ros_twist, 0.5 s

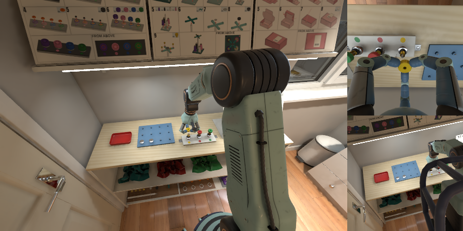R 461 -115 95, 1 0 -100, 72 69 0, 23, tips 0 -20 132, 17 9 132, -18 9 132. Base. Head -25 42. Camera 47 175 666, 67 -31 -67, -42 -91 0

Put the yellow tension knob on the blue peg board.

twist: {linear: {x: 0.077, y: 0.164, z: -0.023}, angular: {x: 0.00, y: 0.00, z: 0.00}}
gripper: {position: 0.008}
thumb: {thumb_x: 0.000, thumb_y: -0.002, thumb_z: 0.000}
index: {index_x: 0.000, index_y: 0.000, index_z: 0.000}
middle: {middle_x: 0.000, middle_y: 0.000, middle_z: 0.000}
cmd_vel: {linear: {x: 0.000, y: 0.000}, angular: {z: 0.000}}
head: {pan: 0.00, tilt: 0.00}
